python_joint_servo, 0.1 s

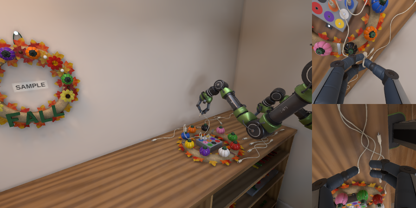R joints -18 -6 134 -9 -93 -153, 415 -105 110, -7 16 -99, -99 15 9, 22, tips 0 -20 129, 12 19 130, -12 19 130. L joints -8 27 100 -27 -81 -147, 689 200 192, 23 4 -97, 84 50 22, 0, tips 0 6 144, 12 -8 147, -12 0 145. Torso joints 612. Base. Camera -94 1071 630, 81 -49 -31, -53 -85 -3
right.servo_j([-0.319, -0.106, 2.337, -0.159, -1.623, -2.676])
right.gripper.move(0.022)
right.move_thumb(0.000, -0.020, 0.129)
right.move_index(0.012, 0.019, 0.130)
right.move_middle(-0.012, 0.019, 0.130)
left.servo_j([-0.132, 0.475, 1.747, -0.470, -1.411, -2.571])
left.gripper.move(0.000)
left.move_thumb(0.000, 0.006, 0.144)
left.move_index(0.012, -0.008, 0.147)
left.move_middle(-0.012, 0.000, 0.145)
torso.move(0.612)
base.move(0.000, 0.000, 0.000)

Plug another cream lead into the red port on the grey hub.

right.servo_j([-0.387, -0.321, 2.406, -0.214, -1.414, -2.771])
right.move_index(0.012, 0.020, 0.130)
left.servo_j([-0.037, 0.614, 1.579, -0.319, -1.550, -2.641])
left.move_thumb(0.000, -0.016, 0.130)
left.move_index(0.012, 0.013, 0.136)
left.move_middle(-0.012, 0.016, 0.135)
